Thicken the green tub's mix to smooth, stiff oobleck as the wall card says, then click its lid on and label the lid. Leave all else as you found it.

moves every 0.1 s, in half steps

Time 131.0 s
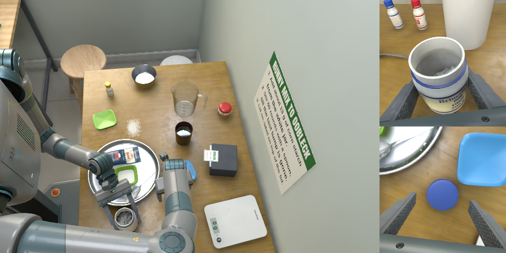C560 R503795339500600500595500532100e501680269 L462800308539558428412500453077e364786395

hold
hold
R498522500 L498486500
R498544500500498500500 L498472502
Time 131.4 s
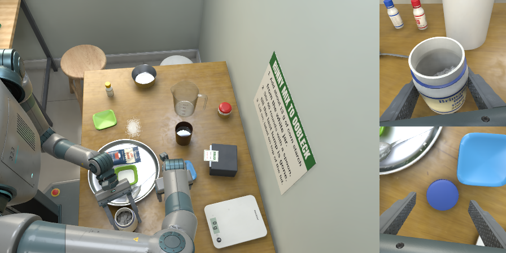C560 R503795339500600500595500532100e501681269 L462800308539558428412500453077e364786395

R498562500 L501450506
R498558500 L504436518502498502500e530502495
R498544500 L509438551509498505500
R498526500 L517450587515498507500
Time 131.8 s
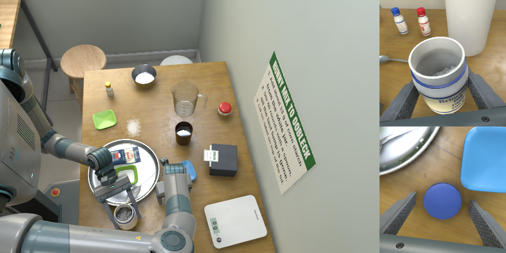C560 R503805339499600500595501532100e501688270 L463790311539559429412500452077e368786394

L524466624517498508500
L528476644517498508500e565496586
L532480656515498509500e560490603
L532482656513498507500e555486609
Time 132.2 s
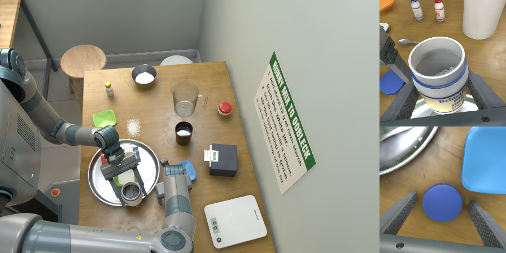C560 R503807339500600500595500532100e501689271 L467786334537568436413500451076e378786407

L530488642511498505500e542482600
L526494618508498503500
L516498577
R498498498500500500460
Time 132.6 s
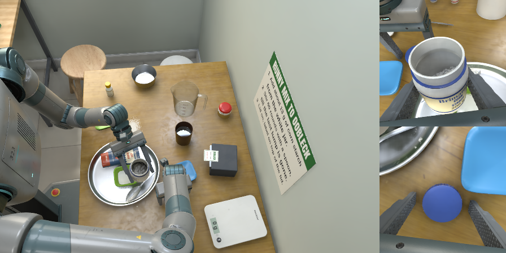C560 R503807339500600500595500532100e501689271 L472785355535572440413501450076e383783422

L501498510
hold
hold
hold
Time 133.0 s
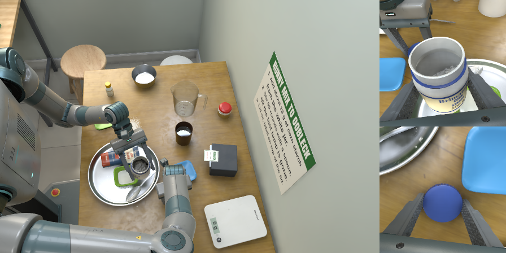C560 R503807339500600500595500533070e501689271 L473785357535572440413501450076e383783423

hold
R498484500
R496468500500498500500
R492440505500488500500
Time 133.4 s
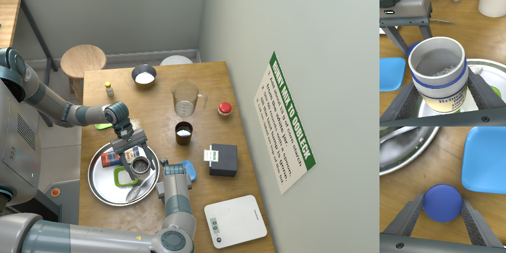C560 R503805339500600500595500533070e501688270 L473785357535572440413501450077e383783423

R483420508502472500500e502440496 Le502500500
R465406515504442500500
R448402519506412501500
R437404512506390501500
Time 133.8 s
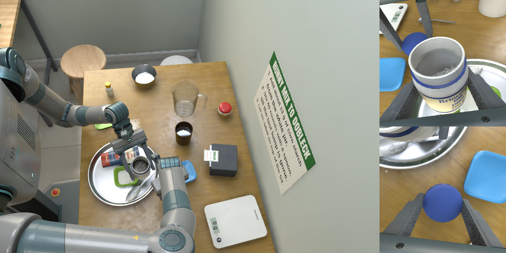C560 R498791341500600502581499558070e501677269 L473785357535572440413501450077e383783422

R434406501508380501500e492430483
R433406491508376499500
R434408486510376499500
R434408484510376497500e484436463
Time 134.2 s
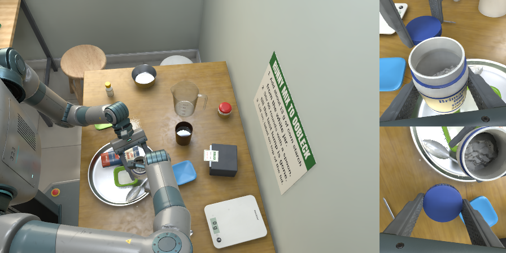C560 R487775341498600506522495597070e499664264 L473785357535572440413501450077e383784422

R434410486512374497500e483436466
R437414494512374495500
R444422506513374493500
R454436525513376491500e492466503
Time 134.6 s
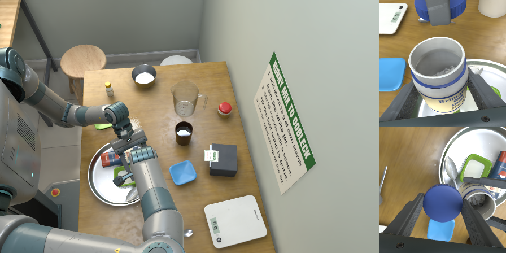C560 R477760340495599510450488586070e497654259 L473785356535572440413501450077e383783422

R464450544515376488500e498480522
R476468567515380488500e507492546
R484484580515388488500e512510557
R490502577513408489500e514520559 L498498500
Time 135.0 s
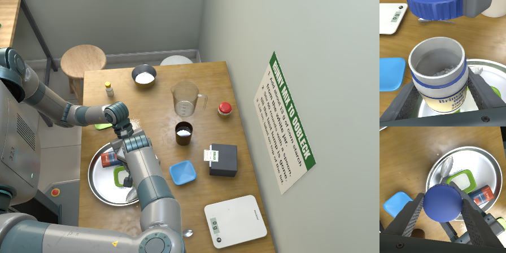C560 R472753349492599514406488531070e497652265 L473785357535572440413501450077e383783422

R492516563511430491500e513528551
R494528541507458493500
R494536523504478498500
R495532511502492498500
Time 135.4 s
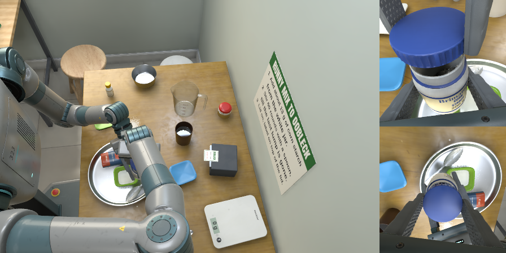C560 R472758358491598516400491499070e499656273 L473785357535572440413501450077e383783422

R494524505
R498512502
hold
hold
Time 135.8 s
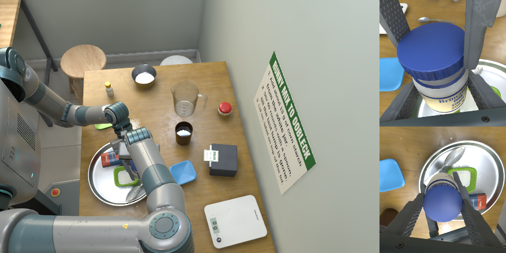C560 R471761359492598516400492498070e500659274 L473785357535572440413501450077e383783422

hold
hold
hold
R498500498
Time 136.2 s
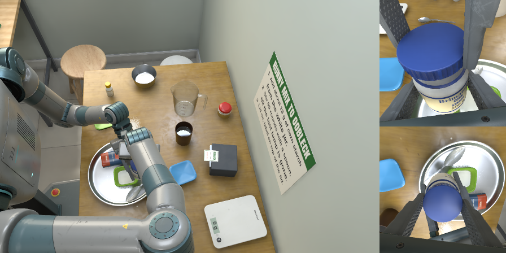C560 R471761359492598516400492498070e500659274 L473785357535572440413501450077e383783422

hold
hold
R498500496
R498504496
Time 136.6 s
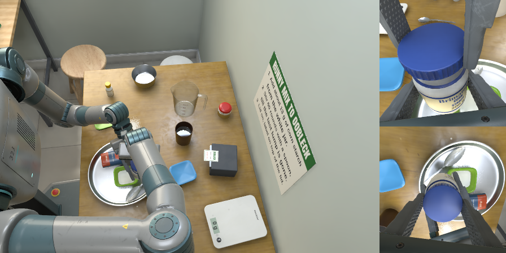C560 R471761359492598516400492498070e500659274 L473785357535572440413501450077e383783422

R498510496
R498516498
R498520502500506502500
R496520502500518504500
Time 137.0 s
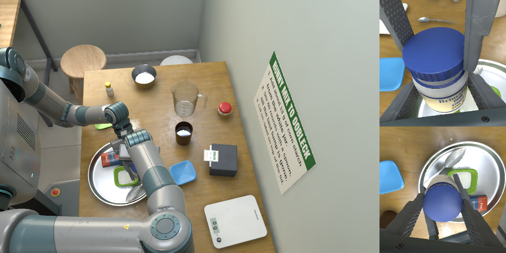C560 R471764358491598516400491499070e500661274 L473785357535572440413501450077e383783422

R496514502497554508500e502514502
R496506500493588515500e500508502
R496502500490616521500 L498496498500500500500
R496502500488626523500
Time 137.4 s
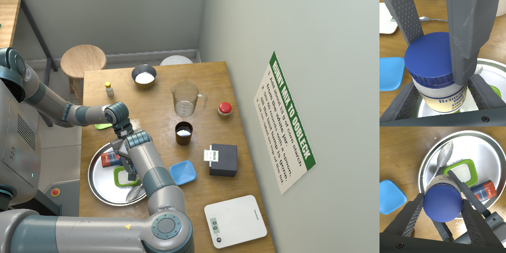C560 R471765359491598517410485540070e500662274 L472785357535572440413501450077e383783423

R498502500488630523500e502514498
R498502500488630523500
R496502500488630523500
R496502500488630523500e502512496
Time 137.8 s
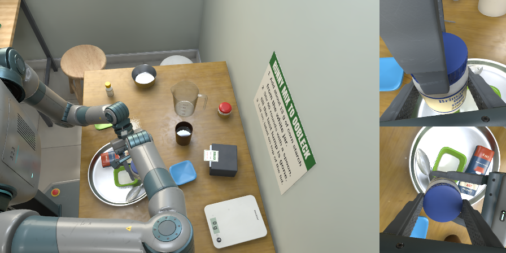C560 R471765359491598517465481592070e500664274 L473785357535572440413501450077e383783423

R496502500488630521500
R498502500488630521500
R496502500488630521500e502514498
R498502500490630523500
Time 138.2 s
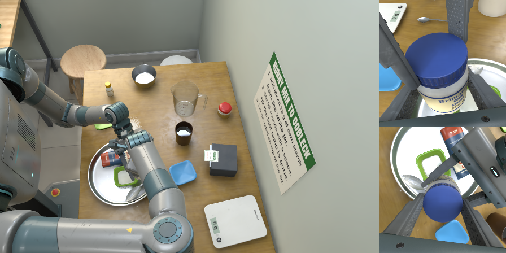C560 R471765359491598516541489591070e501666273 L473785357535572440413501450077e383783422

R498502500490630523500e500514498
R498502500490630523500
R496502500488630521500
R496502500488630521500e502516498
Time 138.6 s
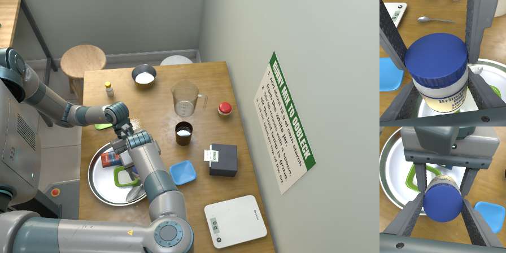C560 R471766359491598517593502537070e501668272 L473785357535572440413501450077e383783423

R496502500488630521500
R496502500488630523500e502516496
R496502500488630523500
R498502500488630523500e501514494
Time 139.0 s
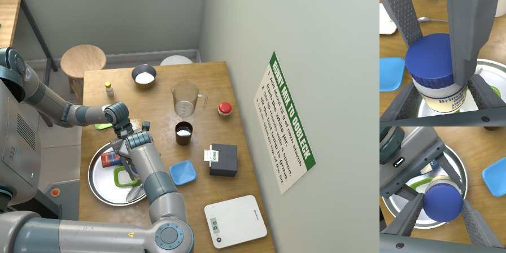C560 R471766359491598517591515462070e501670272 L473785357535572440413501450077e383783423

R496504500488630521500
R496502500488630521500
R496502500488630521500e502516496
R496502500488630523500
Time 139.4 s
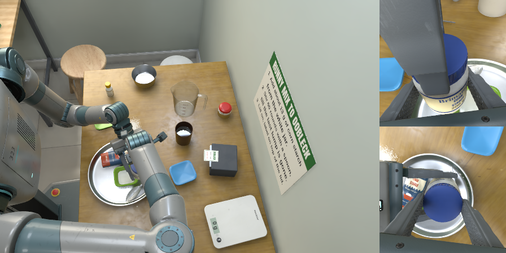C560 R471766359491598517537519409070e501672271 L473785357535572440413501450077e383783423

R496502498490626523500e499516494
R498502500490618521500
R498502500492598517500
R498502500493574513500
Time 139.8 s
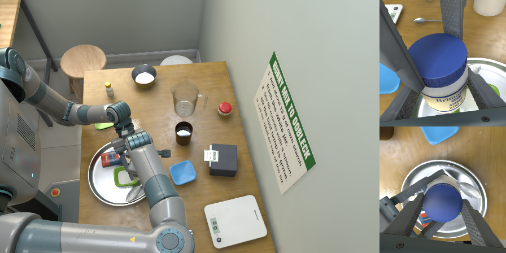C560 R471766358492598516473513405070e501674270 L472785357532572439411500454077e384783424

R494500505499546508500 L502496500
hold
R498500502500516504500
R498502502
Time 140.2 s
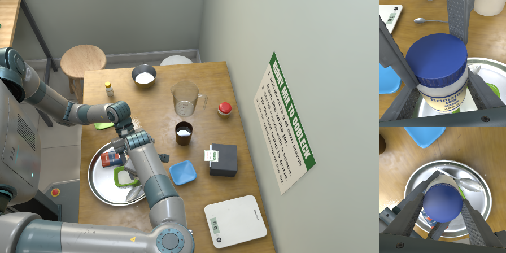C560 R471766358492598516459511409070e501675271 L472785356532572438411500454075e385783424

hold
R496502502500512504522
hold
hold
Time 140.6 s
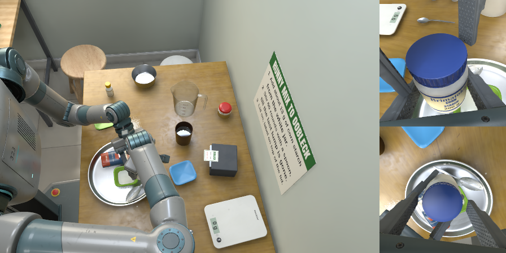C560 R471766359491598516456511411092e501675271 L473784357535572440413501450075e384783423

R498498498
R500494498
R500480496e499482492
R503460490e497466486
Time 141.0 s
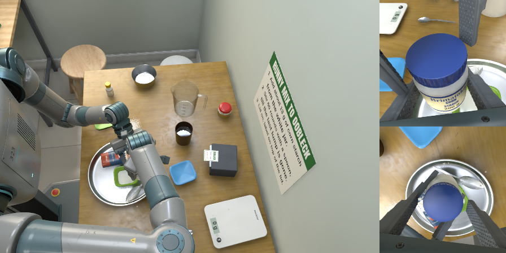C560 R471766359491598516454510412092e501675270 L473785357535572440413501450075e383783422

R511442469 L498498502
R522432442 L497498506500498500500
R535436406 L496500524500494500500
R545444383 L497502547500490498500
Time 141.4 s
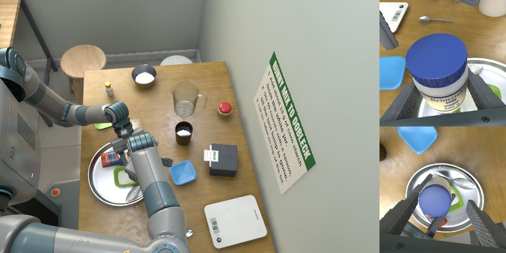C560 R475755351491598517454511412092e499667259 L473785358536572440414501449075e382783423

R544458381e458478363 L494504581498482496500
R536470400500500500500e459482390 L492506605498476496500
R524480435e471488429 L491506630497468494500
R513488467 L492508641497464492500
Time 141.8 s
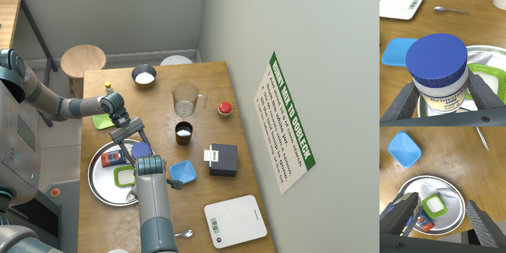C560 R481750332491598517454511412092e492664239 L472786374544570445421501439075e371782430

R505494487 L491508652495456492500e389478533
L490510660495450490500e383478518
L486510666495444490500e383480499
L485510668495442488500e394484482
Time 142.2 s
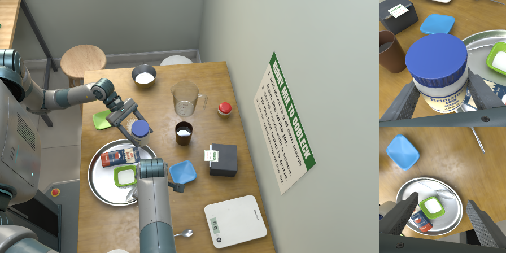C560 R482749331491598517454511412092e491663237 L471788401561566457441502419075e352778435

L483510671495440490500e408488465
L483510669495440490500e434504426
L471514656495440490500e447510407
L461518635495444490500e460516385
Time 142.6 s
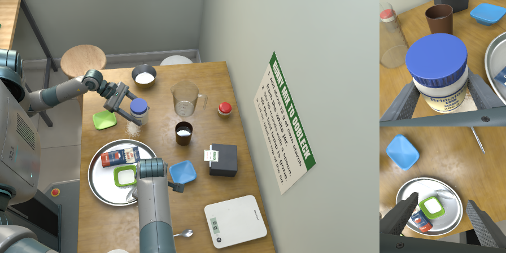C560 R482749331491598517454511412092e491663237 L468789429576561478472502404075e338777426

L459528595497456492500e475516388
L468534557497470494500e487512407
L482540524
L493540509
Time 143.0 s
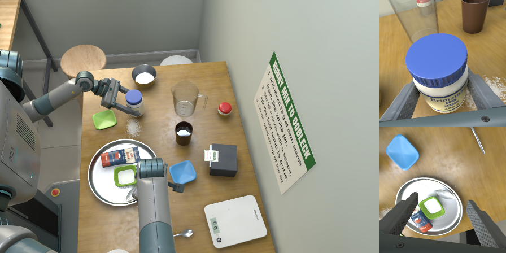C560 R482749331491598517454511412092e491663237 L462795442582557494492501400075e334779410

L496532502
L498520500
L498510498
hold
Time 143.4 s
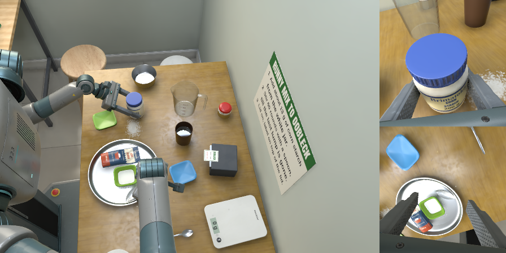C560 R482749331491598517454511412092e491663237 L462799443582557494493500400075e333779408

hold
hold
hold
hold
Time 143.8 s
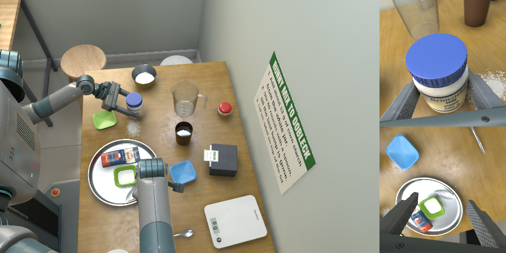C560 R482749331491598517454511412092e491663237 L462800443582558494493500400075e333779408

hold
hold
L500498498500500500523
hold
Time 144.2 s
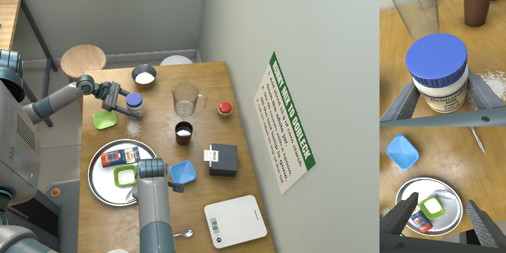C560 R482749331491598517454511412092e491663237 L462800443582558494493500400077e333779408

hold
L498500500
L494496501
L486492501
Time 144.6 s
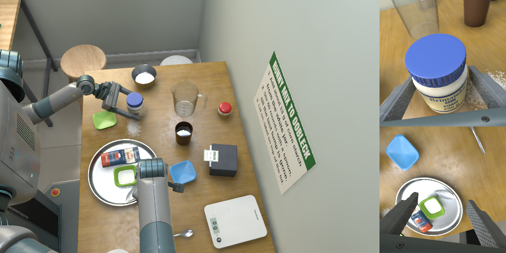C560 R482749331491598517454511412092e491663237 L462800442581558494493500400098e333779408

L472480501
L454466503
L438456502502502502500e445474517
L426454503505508506500
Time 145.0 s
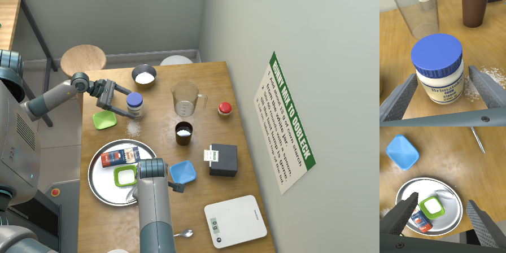C560 R482749331491598517454511412092e491663237 L456795443581558494493501400098e328777409

L424460502511520513500
L428474501518538524500
L432488499526558536500e482452646
L433502497530576543500e509444676
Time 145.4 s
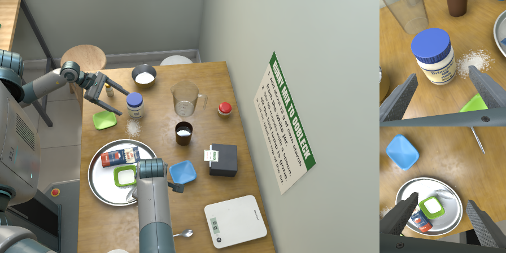C560 R482749331491598517454511412092e491664237 L443790443572568486474508404098e319769425

L424510487531592545530e523430689
L411516477527602546500e525410690
L400518464518602542500
L401518454510596535500
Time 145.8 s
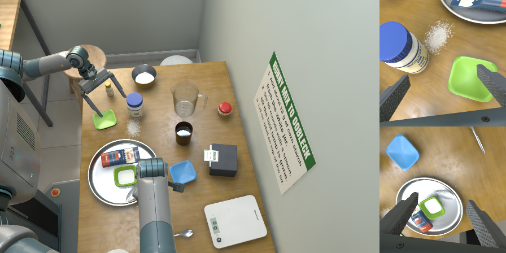C560 R482749331491598517454511412092e491663237 L429792440538587468425509435128e322756455

L419514456505574526500
L453508471
L479502486501518506500
hold
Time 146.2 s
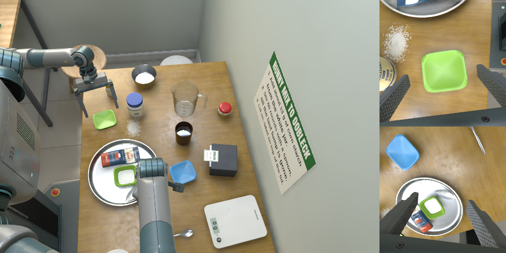C560 R482749331491598517454511412092e491663237 L419795434516591461407501462128e325749465

L498498498
hold
L502508496
L503526488500498500500
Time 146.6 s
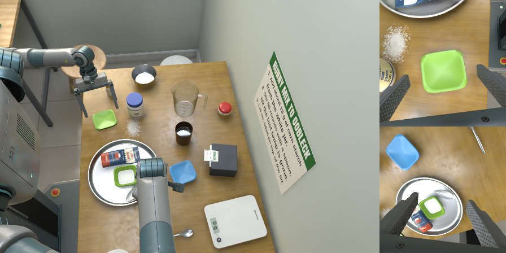C560 R482749331491598517454511412092e491663237 L419795434516591461407500463128e325749466

L504544481
L506552477
L506546479
L504534481
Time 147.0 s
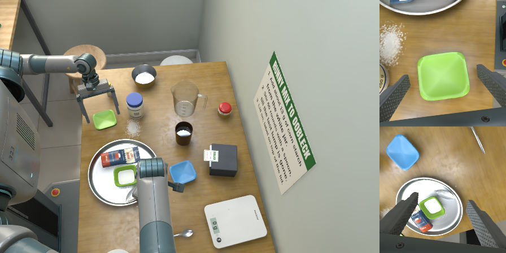C560 R482749331491598517454511412092e491663237 L420803431516591461407500462128e325753462

L503522488500500500500
L501510494
hold
hold
